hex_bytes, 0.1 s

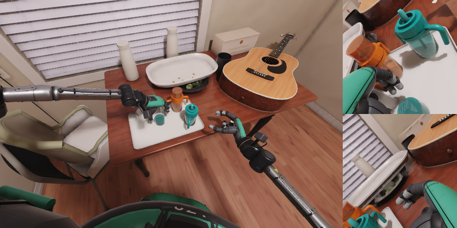R 185 492 338, -82 24 51, 53 0 85, 66, tips 15 6 124, 23 87 125, 6 88 125, -10 40 66, -22 38 59. L -70 534 400, 1 100 1, -80 1 -61, 71, tips 15 -4 125, 23 -89 125, 6 -89 126, -10 -41 66, -21 -39 60. Base. Head 12 48. Camera 1331, -1 80 61, 100 2 0

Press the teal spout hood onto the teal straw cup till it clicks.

8008008008008008004EF800800800800800800800800800800800800800800800805806864800800800448800800800800800800800800800800800800800800800800800800800800
